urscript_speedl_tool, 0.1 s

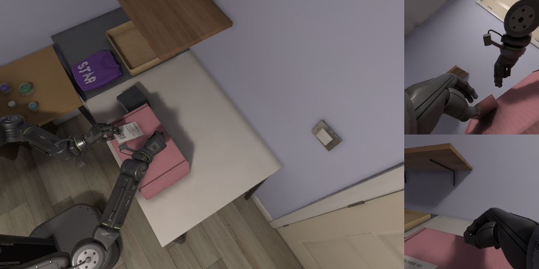R -185 959 431, -14 71 69, 83 -29 47, 0, tips 13 35 105, 20 43 105, 5 41 104, -8 34 51, -18 33 46. L -340 949 427, 74 59 34, -49 81 -32, 13, tips 13 -26 104, 19 -52 105, 6 -52 105, -8 -34 56, -18 -33 50. Base. Camera 1169, 0 91 41, 100 0 0

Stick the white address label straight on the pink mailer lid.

speedl(in_tool([0.000, 0.000, 0.000, 0.00, 0.00, 0.00]), a=5) # right
rq_move(255) # right
set_thumb([0.000, 0.000, 0.000]) # right
set_index([0.000, 0.000, 0.000]) # right
set_middle([0.000, 0.000, 0.000]) # right
set_ring([0.000, 0.000, 0.000]) # right
set_little([0.000, 0.000, 0.000]) # right
speedl(in_tool([0.000, 0.000, 0.000, 0.00, 0.00, 0.00]), a=5) # left
rq_move(212) # left
set_thumb([0.000, 0.000, 0.000]) # left
set_index([0.000, 0.000, 0.000]) # left
set_middle([0.000, 0.000, 0.000]) # left
set_ring([0.000, 0.000, 0.000]) # left
set_little([0.000, 0.000, 0.000]) # left
set_base([0.000, 0.000, 0.00])
